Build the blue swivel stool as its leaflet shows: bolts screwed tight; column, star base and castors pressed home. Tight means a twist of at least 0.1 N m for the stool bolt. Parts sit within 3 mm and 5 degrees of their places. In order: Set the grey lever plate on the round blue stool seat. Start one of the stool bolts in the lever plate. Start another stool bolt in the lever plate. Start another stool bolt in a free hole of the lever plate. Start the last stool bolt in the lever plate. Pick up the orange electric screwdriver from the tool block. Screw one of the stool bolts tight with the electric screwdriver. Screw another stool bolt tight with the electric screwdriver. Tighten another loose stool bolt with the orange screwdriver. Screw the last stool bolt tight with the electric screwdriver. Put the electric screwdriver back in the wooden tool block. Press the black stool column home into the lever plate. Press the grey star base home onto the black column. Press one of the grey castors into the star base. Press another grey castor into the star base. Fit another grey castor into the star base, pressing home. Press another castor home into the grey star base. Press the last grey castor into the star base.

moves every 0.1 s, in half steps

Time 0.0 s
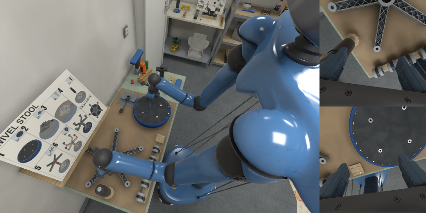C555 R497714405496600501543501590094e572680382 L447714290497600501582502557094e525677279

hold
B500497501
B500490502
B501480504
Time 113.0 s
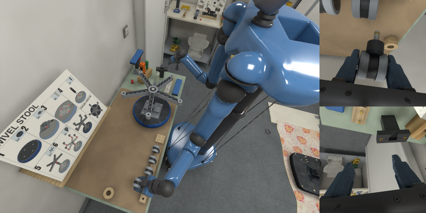C555 R542717522489582556402500480072e610698446 L480738280437576517468494405051e565696331

L487438605498504498500
L489442607500504498500
L490446611500504500500
L490448611500504500500
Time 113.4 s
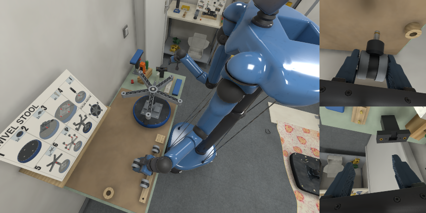C555 R542717522489582556402500480072e610698446 L478727300438577517466494406051e572698343

L490452613500504498500
L492454613500504498500
L492454615500506500500
L492454615
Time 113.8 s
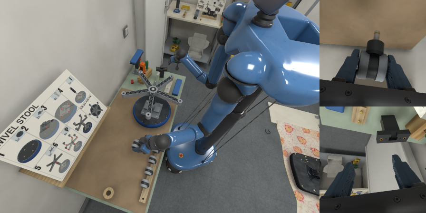C555 R542717522489582556402500480072e610698446 L476715328440578518463493407051e579699348

L492456613502504500500
L492456615502506500500
L492456615500506500500
L492458615500504500500
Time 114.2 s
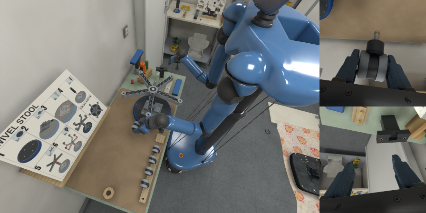C555 R542717522489582556402500480072e610698446 L474706353441578520460493409051e579699348

L492458617502504502500
L492458617502504502500
L492458617502504502500
L492458617502504502500
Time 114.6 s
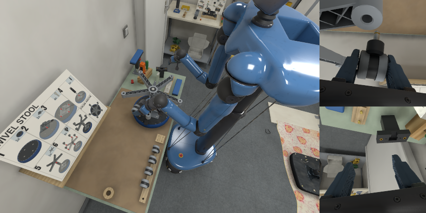C555 R542717522489582556402500480072e610698446 L472697379440577522458493409051e572698349

L492460617
L492462617502502502500
L494464618502502502500
L496464618502502502500
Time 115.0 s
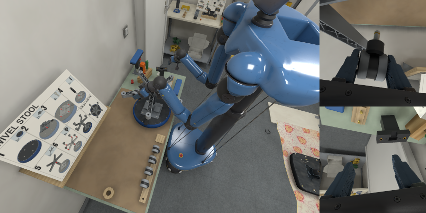C555 R542717522489582556402500480072e610698446 L471689405439576523458493410051e560696358

L496466618504500502500
L494470618
L494474618504500502500
L496478618504498502500
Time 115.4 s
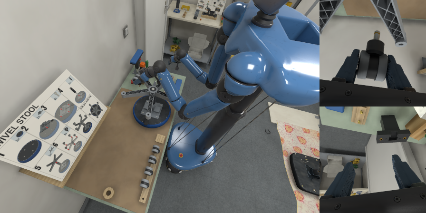C555 R542717522489582556402500480072e610698446 L469683431438575524458495409051e551691372

L496482620504498502500
L496488620504498502500
L496496620504496502500
L496506616506496502500
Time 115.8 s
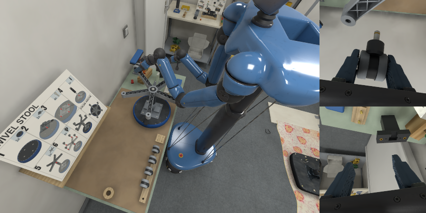C555 R542717522489582556402500480072e610698446 L468681458437574524461497408051e546683388

L497522598506496502500
L498534572504496502500
L496534540
L497528514
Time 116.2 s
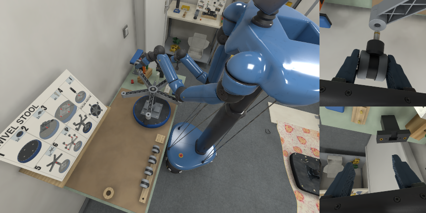C555 R542718523489582556402500480072e610698446 L468687472436572524464499407051e546677396

L498518500502500500500
L500506498
hold
hold
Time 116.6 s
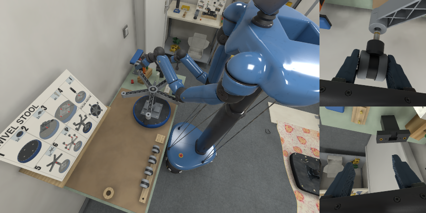C555 R542717522489582556402500480072e610698446 L468689472436572525464500407051e546678396

L500502498500500504500
L500506498502500506500
L502510498
L502510498
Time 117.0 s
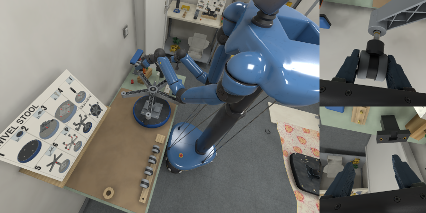C555 R542717522489582556402500480072e610698446 L468691472434570525464500407051e547679395

L500510500
L500510500
L498508500
hold
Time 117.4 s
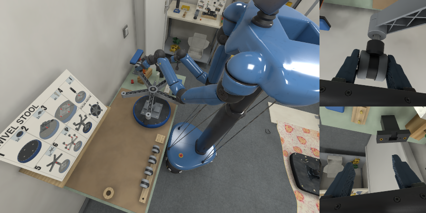C555 R542717522489582556402500480072e610698446 L468692472434571525464500407051e547680394

hold
hold
L500508500
L500518500
L500526500500500500500
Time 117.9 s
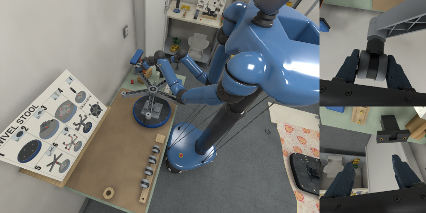C555 R542717522489582556402500480072e610698446 L468695472434571525464500407051e548680394

L498524500500500498500
L498530498498500496500
L498540498
L498548500496500494500
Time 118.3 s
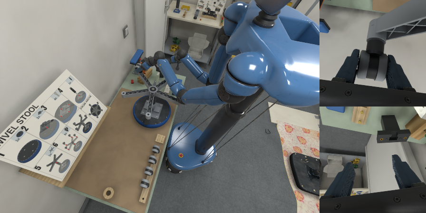C555 R543717522488582556402500480072e610698446 L468696472434571525464500407051e547680394

L498556498
L498556498
L498554498
L498542498498500496500
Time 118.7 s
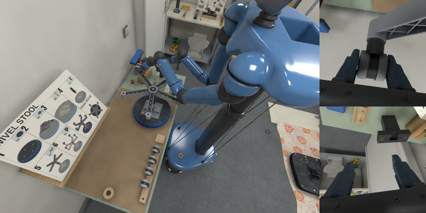C555 R543717522488582556402500480072e610698446 L468696472434571526464500407051e547679394

L500528498498500498500
L500516498
L500504498500500500500
L502498498
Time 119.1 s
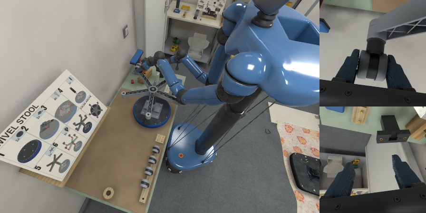C555 R542718522489582556402500480072e610698446 L468695472434571526464500407051e548680393

L500494498
L500492498
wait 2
L500496500
L500500500498500500517
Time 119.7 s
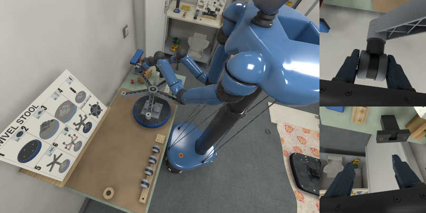C555 R542717522489582556402500480072e610698446 L468695472434571526464500407051e548680393

hold
hold
hold
L504498498
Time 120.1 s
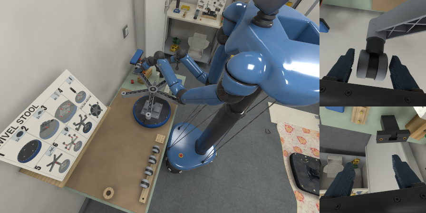C555 R542717522489582556402500480072e610698446 L468695472434571525464499407068e548680394

L514480493
L525458489
L535446478502500498500
L536446462506498496500
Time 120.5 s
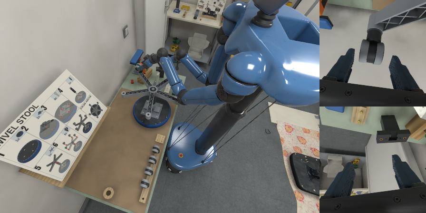C555 R542717522489582556402500480072e610698446 L474686468435571526464501407068e549681393

L528462428510494494500
L517480397511492489500
L506500380511492487500
L498514374509492490500
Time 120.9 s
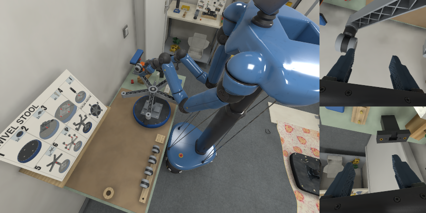C555 R542717522489582556402500480072e610698446 L477683446438573529469511406068e552688382

L496524374507492490500
L494528374505492490500
L492532376506492492500
L492534376504492492500
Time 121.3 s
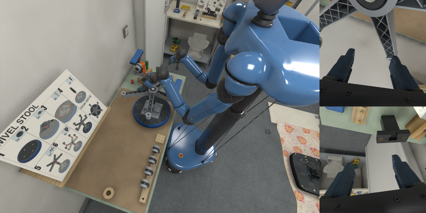C555 R542717522489582556402500480072e610698446 L476689419442576530475518405068e557695365

L492534376504492492500
L492534378504492492500
L494536380504492494500
L494536380504492494500
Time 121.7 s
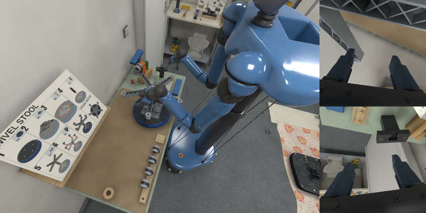C555 R542717522489582556402500480072e610698446 L474697392445578529482523404068e566698353

L496536380502494494500
L498538380502494494500
L502542382
L504544384498496496500
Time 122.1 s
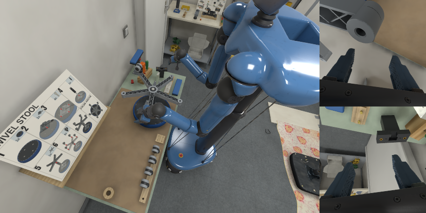C555 R542717522489582556402500480072e610698446 L474705366447580529486525404068e574698348

L508546383
L512548383496500498500
L516550385494502500500
L518550387494504500500
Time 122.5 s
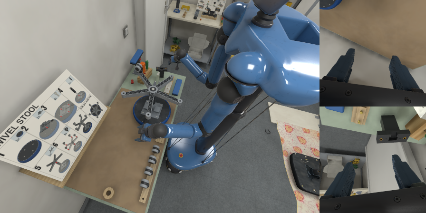C555 R542717522489582556402500480072e610698446 L477714344448581527485523404068e578699348

L518552387494504500500
L520554389492504502500
L522556389492506504500
L525556391492506506500
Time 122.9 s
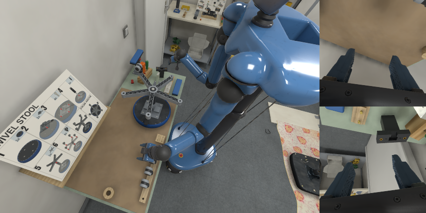C555 R542717522489582556402500480072e610698446 L483728316446580526480518404068e577699347

L525558393490504506500
L527562393488504509500
L527566395489506511500
L525570401489506511500
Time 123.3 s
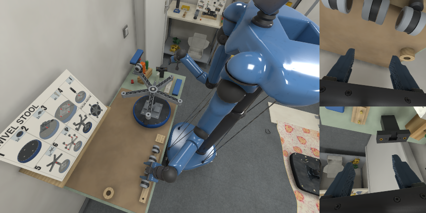C555 R542717522489582556402500480072e610698446 L489741293441577523475510404068e574698343

L522574413487506513500
L518576429487506513500
L510564455490504508500
L503544478
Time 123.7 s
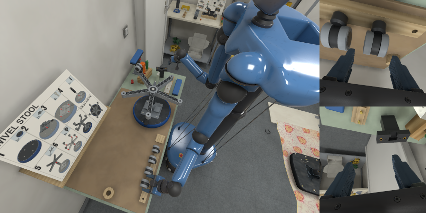C555 R542717522489582556402500480072e610698446 L492756280436574520471501404068e570698336

L502524494496500500500
hold
hold
hold
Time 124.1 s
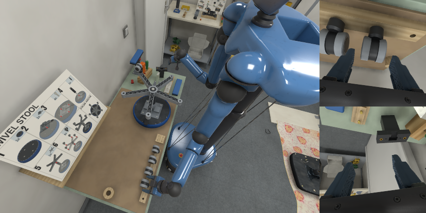C555 R542717522489582556402500480072e610698446 L492758280436574519471500404068e570697336

L494512502
L490526503502502500500
L490532503
L492530504
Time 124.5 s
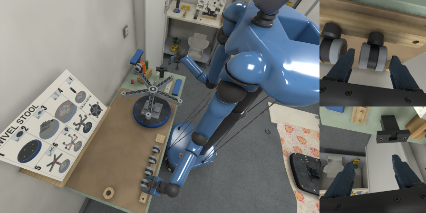C555 R542717522489582556402500480072e610698446 L491764280436574520471501404068e569697334

L494526504
L494520502
hold
L500502500
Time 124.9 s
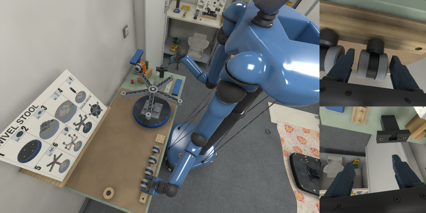C555 R542717522489582556402500480072e610698446 L489767281436574520470500404068e568697332

L502502500500500500460
L502500500500500500460
L500498500500500500460
hold
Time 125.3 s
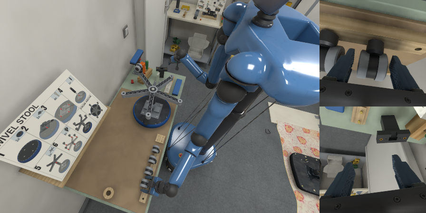C555 R542717522489582556402500480072e610698446 L490767281436574520470500404061e568697332

hold
L500500500500500500460
L500500500500500500490
L500500500500500500490
L500500500500500500490
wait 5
L500478500
